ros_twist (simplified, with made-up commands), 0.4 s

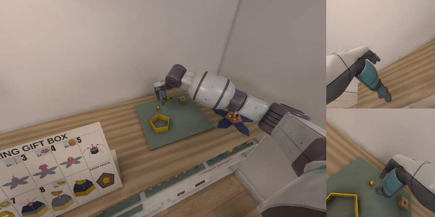R 782 -285 908, -1 0 -100, 99 10 -1, 18, tips 21 31 153, 23 85 155, 8 54 93. L 714 371 1196, 0 0 -100, -100 0 0, 119, tips 22 14 152, 30 -130 154, 6 -130 154. Base. Head -24 44. Camera 183 -33 1464, 66 -29 -70, -41 -91 0

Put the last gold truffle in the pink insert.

right_twist: {linear: {x: 0.020, y: 0.031, z: -0.046}, angular: {x: -0.02, y: -0.01, z: 0.08}}
right_gripper: {position: 0.017}
right_thumb: {thumb_x: 0.000, thumb_y: 0.000, thumb_z: 0.000}
right_index: {index_x: 0.000, index_y: 0.000, index_z: 0.000}
right_middle: {middle_x: 0.000, middle_y: 0.000, middle_z: 0.000}
left_twist: {linear: {x: 0.000, y: 0.000, z: 0.000}, angular: {x: 0.00, y: 0.00, z: 0.00}}
left_gripper: {position: 0.119}
left_thumb: {thumb_x: 0.000, thumb_y: 0.000, thumb_z: 0.000}
left_index: {index_x: 0.000, index_y: 0.000, index_z: 0.000}
left_middle: {middle_x: 0.000, middle_y: 0.000, middle_z: 0.000}
cmd_vel: {linear: {x: 0.000, y: 0.000}, angular: {z: 0.000}}
head: {pan: 0.00, tilt: 0.00}
